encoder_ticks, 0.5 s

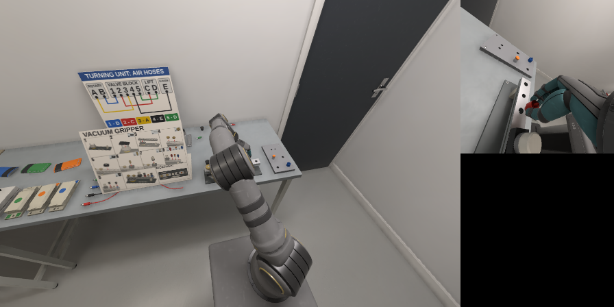R joints -33 42 -36 78 -10 84 118, 502 -24 967, 0 0 -100, -41 -91 0, 13, tips 13 26 105, 18 52 106, 3 51 105. Torso joints 545. Base. Camera 19 142 1518, 68 -15 -72, -21 -98 0
1671,2528,1637,2931,1937,2999,3390,13,13,26,105,18,52,106,3,51,105,545,0,0,2048

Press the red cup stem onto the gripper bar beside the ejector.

1673,2542,1642,2943,1943,2975,3399,0,14,37,102,17,45,103,4,47,103,545,0,0,2048
